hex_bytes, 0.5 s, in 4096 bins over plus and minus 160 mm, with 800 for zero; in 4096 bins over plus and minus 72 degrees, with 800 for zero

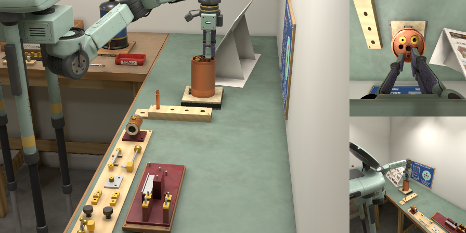R 114 599 1777, 0 100 0, 14 0 99, 17. Camera 783, 0 43 90, 100 1 0

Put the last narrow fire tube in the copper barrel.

B3D4C277C800800800BC7
